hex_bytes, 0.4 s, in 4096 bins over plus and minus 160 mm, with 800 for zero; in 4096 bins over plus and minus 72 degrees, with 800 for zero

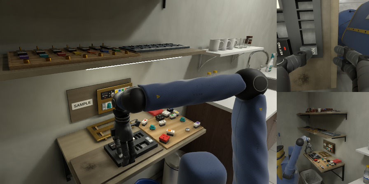R -56 533 566, 0 100 -1, 51 -1 -86, 51, tips 0 -37 175, 15 36 178, -15 36 178. Base. Camera 602, 1 38 93, 100 -2 0

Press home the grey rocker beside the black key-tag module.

7F97F46CE86E7FB8107A280070D81980088F7FD80088E80C800800800
